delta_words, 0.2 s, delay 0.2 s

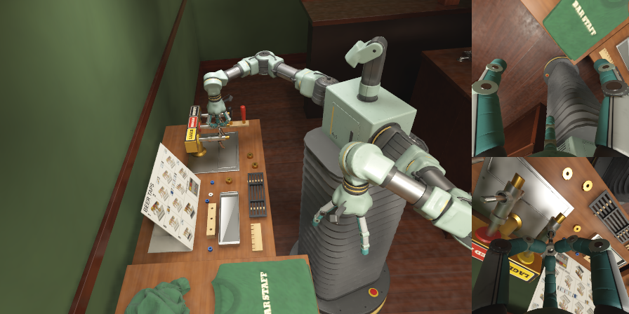R -162 947 1360, 0 100 0, 19 0 -98, 15, tips 0 -16 131, 14 8 132, -14 8 131. L 239 753 571, 0 100 0, -98 0 21, 142, tips 0 82 147, 71 -41 147, -71 -41 147. Base. Camera 1204, -5 65 76, 100 8 0

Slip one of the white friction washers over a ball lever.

R down 33 near 1 tipaway 0 close 15t500503499i494496496m506498497 L right 0 tipaway 0 B500500500
